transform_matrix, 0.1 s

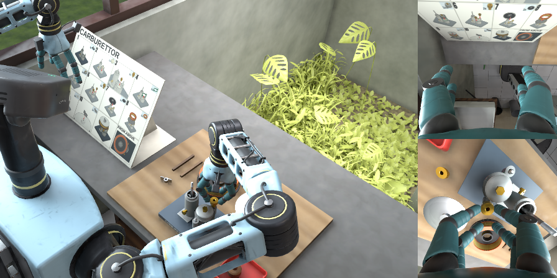R 467 -97 103, -4 4 -100, -57 82 6, 19, tips 19 -17 131, 19 18 131, -19 16 131, -19 -15 131. L 371 432 274, 0 0 -100, 0 -100 0, 112, tips 19 66 131, 19 -66 131, -19 -66 131, -19 66 131. Base. Camera -143 -593 1054, 55 48 -69, 69 -73 4
right matrix: -0.822 -0.569 -0.040 0.467 -0.570 0.821 0.039 -0.097 0.011 0.055 -0.998 0.103; gripper: 0.019; thumb: 0.019 -0.017 0.131; index: 0.019 0.018 0.131; middle: -0.019 0.016 0.131; ring: -0.019 -0.015 0.131
left matrix: 1.000 0.000 -0.002 0.371 0.000 -1.000 -0.002 0.432 -0.002 0.002 -1.000 0.274; gripper: 0.112; thumb: 0.019 0.066 0.131; index: 0.019 -0.066 0.131; middle: -0.019 -0.066 0.131; ring: -0.019 0.066 0.131
base: 0.000 0.000 0.000

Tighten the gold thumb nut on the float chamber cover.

right matrix: -0.929 -0.369 -0.031 0.469 -0.371 0.928 0.046 -0.101 0.012 0.055 -0.998 0.103; gripper: 0.002; thumb: 0.019 -0.006 0.127; index: 0.019 0.001 0.124; middle: -0.019 0.001 0.124; ring: -0.019 0.000 0.124
left matrix: 1.000 0.000 -0.001 0.371 0.000 -1.000 -0.001 0.432 -0.001 0.001 -1.000 0.274
